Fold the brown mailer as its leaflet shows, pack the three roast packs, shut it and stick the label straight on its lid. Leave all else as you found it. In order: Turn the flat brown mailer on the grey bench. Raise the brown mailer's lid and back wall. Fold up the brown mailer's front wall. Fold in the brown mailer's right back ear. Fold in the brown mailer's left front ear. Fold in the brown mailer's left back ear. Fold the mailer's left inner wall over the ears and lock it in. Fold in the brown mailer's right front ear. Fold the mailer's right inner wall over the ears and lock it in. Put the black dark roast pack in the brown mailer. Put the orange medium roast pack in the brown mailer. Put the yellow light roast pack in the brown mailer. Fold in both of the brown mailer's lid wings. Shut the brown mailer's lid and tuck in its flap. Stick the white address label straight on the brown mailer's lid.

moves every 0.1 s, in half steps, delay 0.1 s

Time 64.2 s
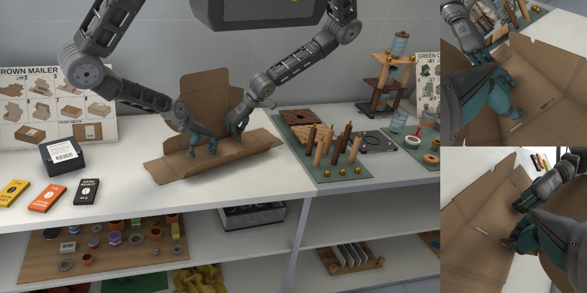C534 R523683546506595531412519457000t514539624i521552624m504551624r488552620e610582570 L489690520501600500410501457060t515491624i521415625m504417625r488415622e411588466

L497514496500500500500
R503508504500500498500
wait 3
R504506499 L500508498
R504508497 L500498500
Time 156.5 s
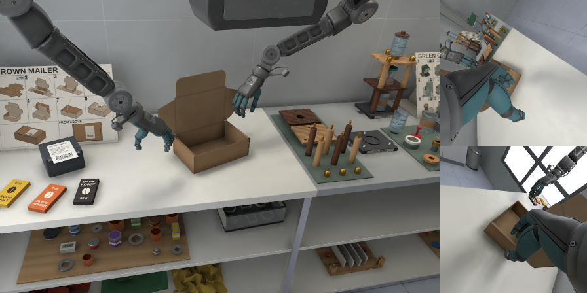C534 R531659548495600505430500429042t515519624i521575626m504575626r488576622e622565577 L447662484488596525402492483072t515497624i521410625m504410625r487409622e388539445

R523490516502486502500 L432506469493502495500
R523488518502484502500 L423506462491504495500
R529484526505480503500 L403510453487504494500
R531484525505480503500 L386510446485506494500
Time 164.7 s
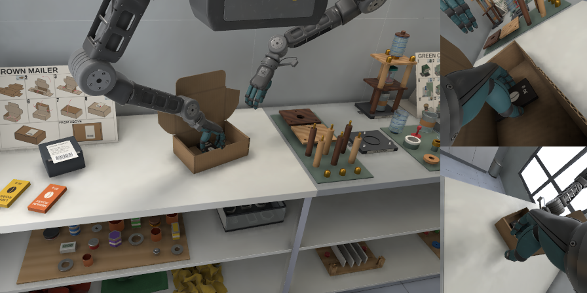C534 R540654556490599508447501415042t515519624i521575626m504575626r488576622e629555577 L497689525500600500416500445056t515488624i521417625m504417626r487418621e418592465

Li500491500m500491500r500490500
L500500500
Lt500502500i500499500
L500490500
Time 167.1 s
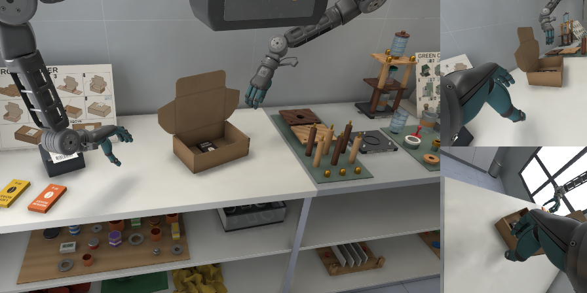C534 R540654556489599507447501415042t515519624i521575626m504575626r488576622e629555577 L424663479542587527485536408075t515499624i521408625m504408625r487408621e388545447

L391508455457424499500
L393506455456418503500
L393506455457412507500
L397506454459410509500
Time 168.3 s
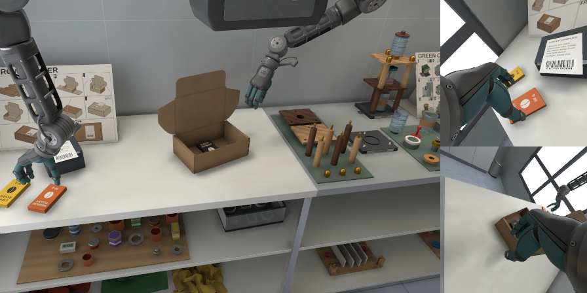C534 R540654556490599508447501415042t515519624i521575626m504575626r488576622e629555577 L371676457501600500598499478075t515499624i521408625m504408625r487408621e386538447

hold
hold
L505522503
L507544503
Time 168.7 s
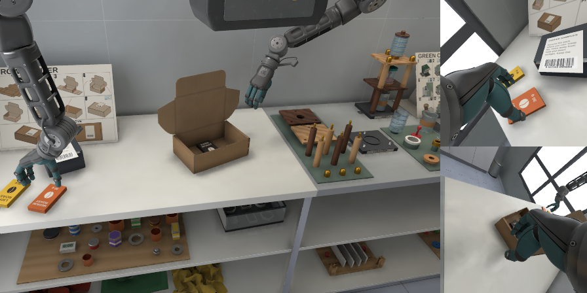C534 R540654556490599508447501415042t515519624i521575626m504575626r488576622e629555577 L371677457499600500598501478075t515499624i521408625m504408625r487408621e387541447

L507556503
L504550501
L498536500
L500524500e507522507
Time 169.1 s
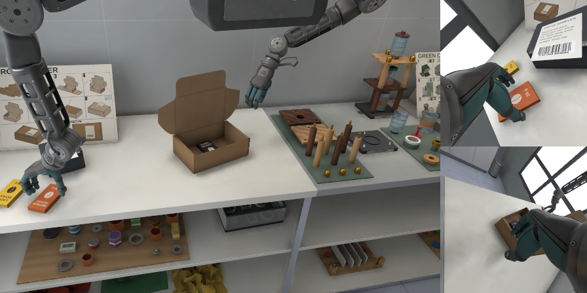C534 R540654556490599508447501415042t515519624i521575626m504575626r488576622e629555577 L372687457499600500598501478075t515499624i521408625m504408625r487408621e390550446

hold
hold
L500500498
hold
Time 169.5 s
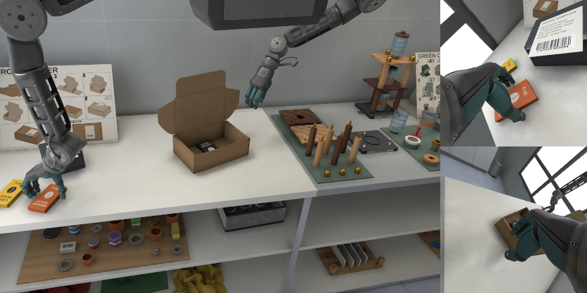C534 R540654556490599508447501415042t515519624i521575626m504575626r488576622e629555577 L372689457499600500598501478075t515499624i521408625m504408625r487408621e391553447

hold
hold
Lt500495500i500506500m500505500r500506500
hold
Lt500495500i500506500m500505500r500505500
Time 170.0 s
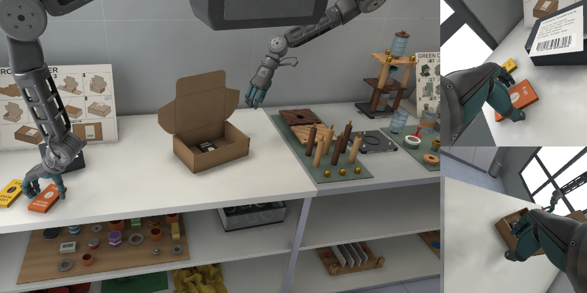C534 R540654556489599508447501415042t515519624i521575626m504575626r488576622e629555577 L372689457499600500598501478070t515496624i521412625m504410625r487411621e391553447

Lt500495500i500506500m500505500r500505500
Lt500495500i500506500m500505500r500505500
Lt500496500i500505500m500505500r500505500
Lt500496500i500505500m500505500r500505500
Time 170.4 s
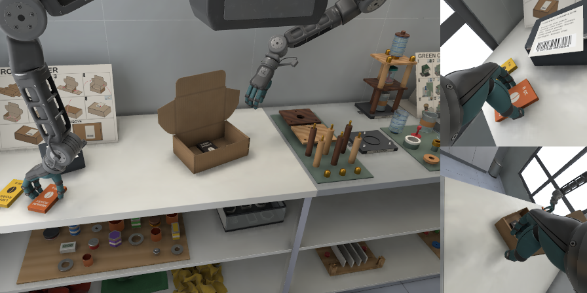C534 R540654556489599508447501415042t515519624i521575626m504575626r488576622e629555577 L372689457499600500598501478057t515490624i521419625m504417626r487417621e391553447

Lt500501500i499500500m500505500r500505500
Li500499500m500505500r500505500
Lt500498500i500501500m500500499r500505500
Lt500491500i500504500m500500499r500503500
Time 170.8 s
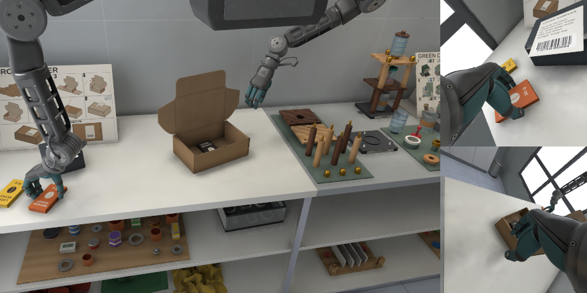C534 R540654556489599508447501415042t515519624i521575626m504575626r488576622e629555577 L372689457499600500598501478056t515492624i521419625m504422626r487423622e391553447

Lt500487499i500506499m500502499
L500494500t500487499i500506500r501502500
L500484500t500487499i500507500m500504500
L500464500500504498500r501503499
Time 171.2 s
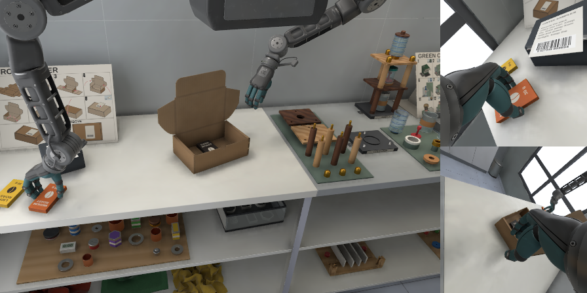C534 R540654556490599508447501415042t515519624i521575626m504575626r488576622e629555577 L372688457499600500598501478053t516489624i521421625m504421625r487423622e391552447

L500442500502510498500i500507499
L509424503503526495500
L530418511505550493500
L557432525507574493500
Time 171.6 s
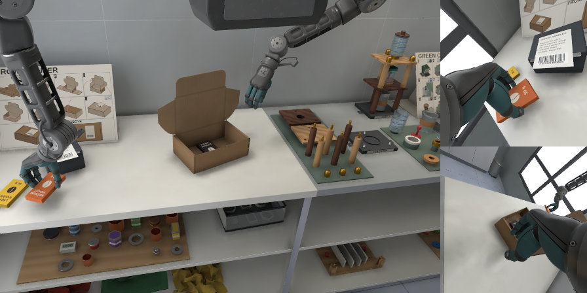C534 R540654556489599508447501415042t515519624i521575626m504575626r488576622e629555577 L373676458501600501594499466052t515489624i521422625m504421625r488424621e387542447

L581460535509592492500
L598482540511600494500
L604488541513602494500
L603488544515600495500
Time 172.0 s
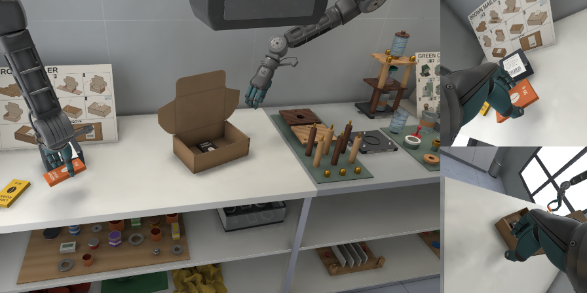C534 R540654556490599508447501415042t515519624i521575626m504575626r488576622e629555577 L390668465507600504555500417052t515489624i521422625m504421625r488425621e385533448

L601488544515596495500
L603490546516592497500
L603490546516588497500
L603490546516582499500r499500501
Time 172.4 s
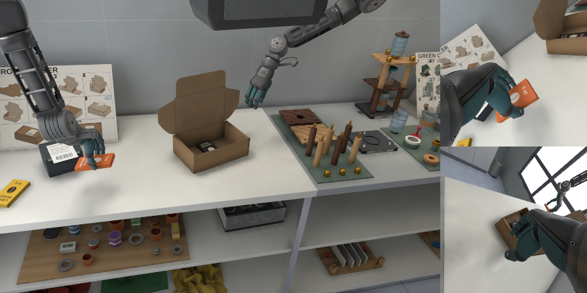C534 R540654556490599508447501415042t515519624i521575626m504575626r488576622e629555577 L411665474513599508493509401052t515489624i521422625m504421625r488425621e385533448

L603488546514576500500
L603488546512568502500
L603490546511558502500t501488499r500502500
L603492548509550505500
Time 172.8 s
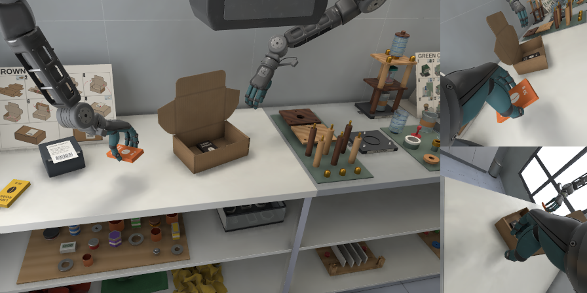C534 R540654556490599508447501415042t515519624i521575626m504575626r488576622e629555577 L432663482516598509445517418052t515489624i521422625m504421626r487424622e385534449

L603494548507542505500
L603494548505534505500
L601494548501526506500
L600496552499520508500
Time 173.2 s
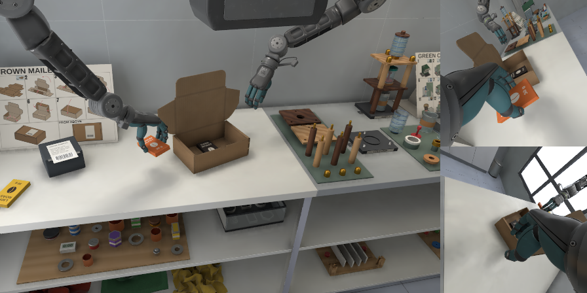C534 R540654556490599508447501415042t515519624i521575626m504575626r488576622e629555577 L455662493514599508423516439052t516489624i521422625m504421626r487425622e387543449

L597498559499516508500
L594500563497510509500
L589502568495506509500
L587504571495504509500
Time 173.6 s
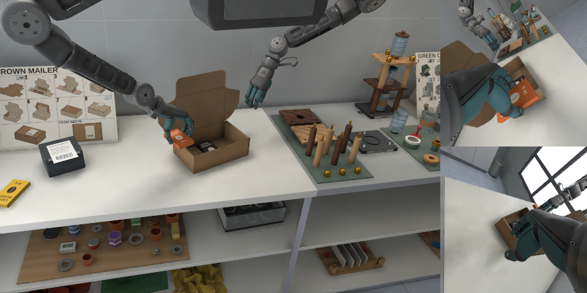C534 R540654556490599508447501415042t515519624i521575626m504575626r488576622e629555577 L472662504509599506417511445052t516489624i521422625m504421626r487425622e391555449

L588504575495504509500
L588502575495502509500
L587504573495500509500t500488499m501504498r500502500
L569516559495498507500
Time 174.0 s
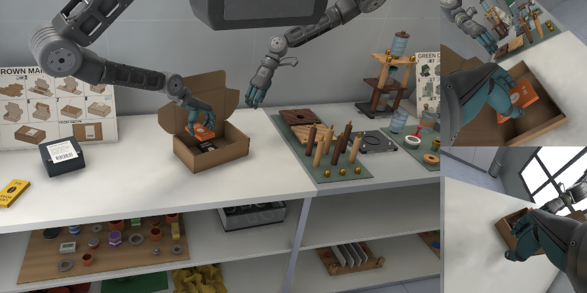C534 R540654556490599508447501415042t515519624i521575626m504575626r488576622e629555577 L489662518503600502415504447052t516489624i521422625m504421625r487425622e402575453

L543536537497498505500
L517540515499498504500
L504524501
hold
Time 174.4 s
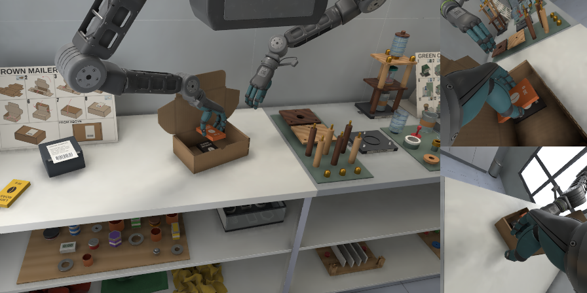C534 R540654556490599508447501415042t515519624i521575626m504575626r488576622e629555577 L497669525499600500416499445052t516489624i521422625m505422624r487426622e413587458

hold
hold
hold
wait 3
L498518500
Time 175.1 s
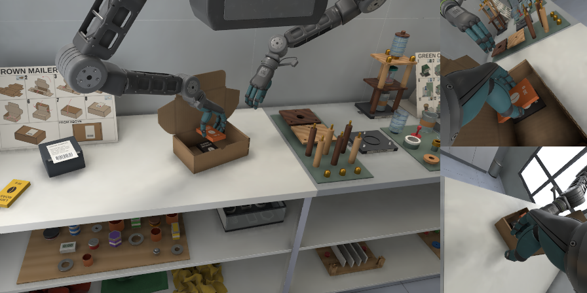C534 R540654556489599508447501415042t515519624i521575626m504575626r488576622e629555577 L497669525499600500416500445052t516489624i521422625m505422624r487426622e414587458

L498538500
L498558500
L500566500
L498558502
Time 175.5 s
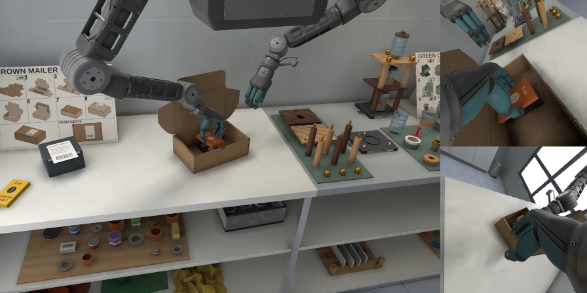C534 R540654556490599508447501415042t515519624i521575626m504575626r488576622e629555577 L497677525499600500416500445052t516489624i521422625m505422624r487426622e415589459

L500540502
L500524500
L500516498
Lt500492500i500504500m499502501r500501500
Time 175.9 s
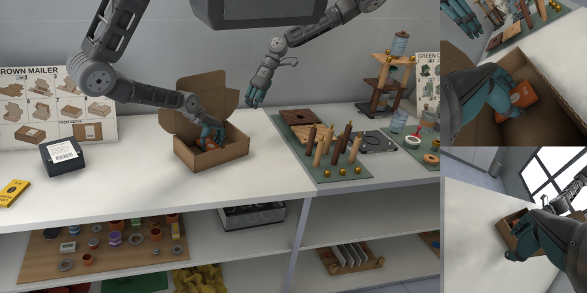C534 R540654556489599508447501415042t515519624i521575626m504575626r488576622e629555577 L497684526500600501416501445050t516489624i521423625m505423624r487427622e418591461

hold
hold
hold
Lm500500501
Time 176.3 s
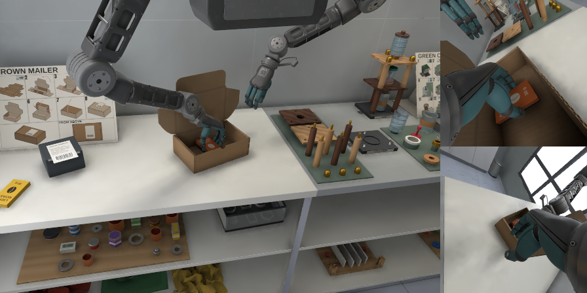C534 R540654556489599508447501415042t515519624i521575626m504575626r488576622e629555577 L497684526501600502416501445052t516490625i521423625m504424624r487427621e418591461

R502498500 Lt500489499
Lt500488499i500505499m500501500
Lt500486499m500503500
Li499506500
hold
Lt500489499i500505499
Lt500496500i500502500m500501500
Lt500501500i500499500m500499500r500499500
Lt500503500i500497500m500496500r500496500
Lt500505500i500495500m500495500r500494500
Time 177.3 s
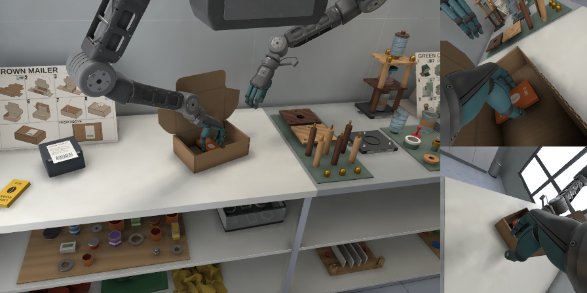C534 R540653556489599508447501415042t515519624i521575626m504575626r488576622e629555577 L497684526500600502416501445055t516492625i521421625m504422625r487427621e418591461

Lt500511500i500486500m500486500r501485502
L497508496t500506500i500489500m500489500r501482502
Lr501481501
L500500500t499498500r500486498
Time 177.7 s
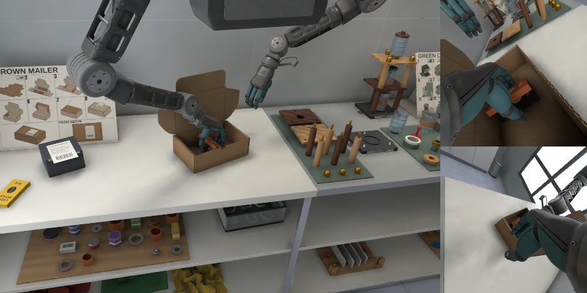C534 R540653556490599508447501415042t515519624i521575626m504575626r488576622e629555577 L497685525500600501416500445075t516500625i521409625m504410625r488413622e418591461

L500482500r499497499
L498460500r499503500
L493424493500502498500r500505501
L483400485501504496500
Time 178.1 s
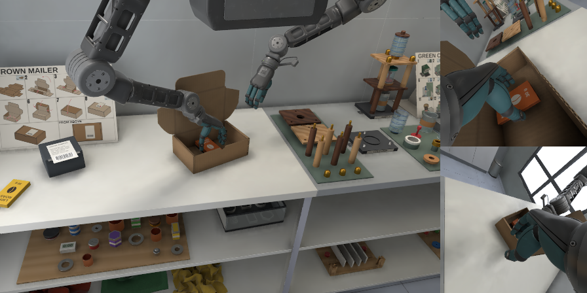C534 R540653556490599508447501415042t515519624i521575626m504575626r488576622e629555577 L497682525500600500416500445075t515498625i521408625m504408625r487404621e417590461

L457412459503506495500
L430444435505506493500r500501500
L411468416505502491500
L404478411505498491500
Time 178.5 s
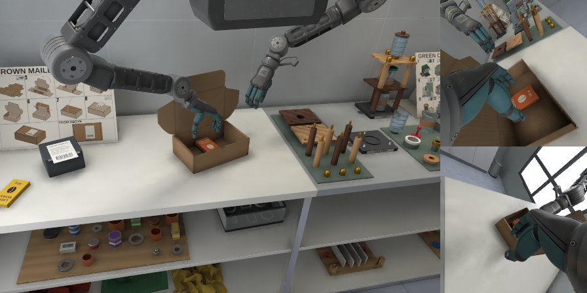C534 R540653556489599508447501415042t515519624i521575626m504575626r488576622e629555577 L489665518503600503414504448075t515498625i521408625m504408625r488407622e404578455

L400484413505496491500
L398488422504496489500
L408492445503496491500
L419498465501494496500
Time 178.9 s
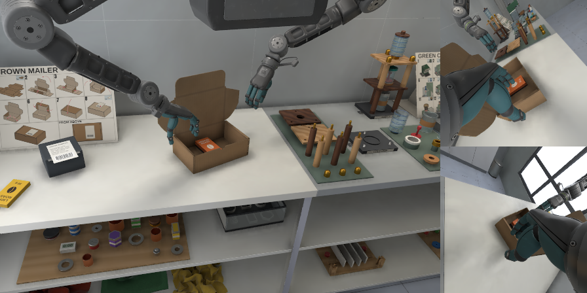C534 R540653556489599507447501415042t515519624i521575626m504575626r488576622e629555577 L470661501510599506416511447075t515498625i521408625m504408625r488408622e390554450

L433502475501494496500
L426502472501492494500
L401504468499486494500
L384506463497480492500
